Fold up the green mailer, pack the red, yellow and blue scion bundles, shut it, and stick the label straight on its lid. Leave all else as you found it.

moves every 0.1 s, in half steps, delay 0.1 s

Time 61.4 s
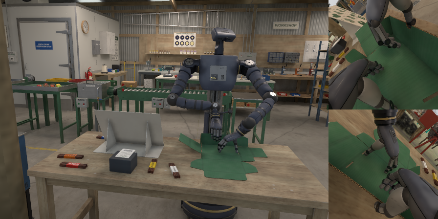C513 R598638635502600507492507401033t515522624i521568625m504571625r488566622l472568609e522581683 L608647605498600499598502482092t516506625i521399625m503399625r487399622l472400605e685569647

R501534496513500500500t502521493i500491497m500495498 L503524505
R497532495509500502500t501510497i500497499m500498500 Lm501493500
R498526493t501510496i500497499m500498500
R498518493502500501500t501509497 Lt499502500
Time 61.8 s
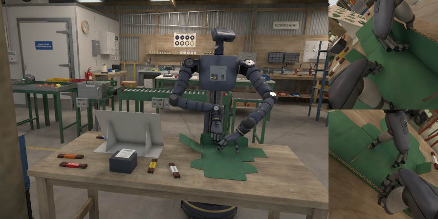C513 R599644636502598519493519402007t517539620i521558622m504566623r488565622l472568609e525582682 L608647605498600499598502483093t515507624i521399625m503399625r487399622l472400605e685569647

Rt501514495i500493499m500494499r500495500l500495500
Lm502493500
Rt501514495i499493499m500495500r500495500l500495500 Lt499503499
Rt501516494i499492498m500496500r500496500l501496500
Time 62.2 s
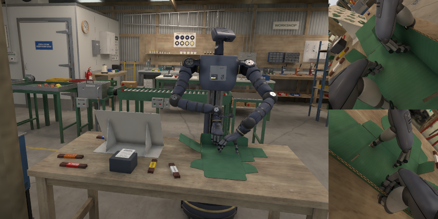C513 R599645636502598519492519402003t516540621i521556623m504561623r488561622l472563609e526582682 L608647605498600499598502483093t515507625i521399625m503399625r487399622l472400605e685569647

Ri499491497 L505518507t499500500i500501500m501498500l500499500
Rt502518493i500490497m500497499r500497500l500497500 L510498506t499501500
Rm500497500r500497500l500497500 L519476503503502500500t500498500i500503500m501504501r500503500l500502501
Rt502518492i500489496 L537458497502500507500t501489502i500506501m500505501
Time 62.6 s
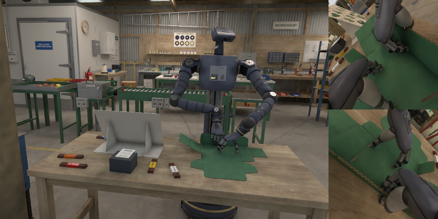C513 R599645635502598519492519402000t516541621i521556624m504557623r488557622l472559609e526582682 L610646605499600500598501482094t514508624i521400625m504396625r487399622l472400604e688568647

R497506503t502519492i499488496m500497500r500498500l500498500 L556454495502498513500t501481503i500508502m500506501r500505500l500503502
R498504509l500498500 L566458496504498517500t501500500i500502500m500503500l500501501
R497502519t502520492i499487496r500498500 L565460494504498517500t500507498i500501499m500503499r500505500l500504502
R499502536i500486494m501496498r500495498e489502509 L562460495503498515500t500509497m500503499r500503500
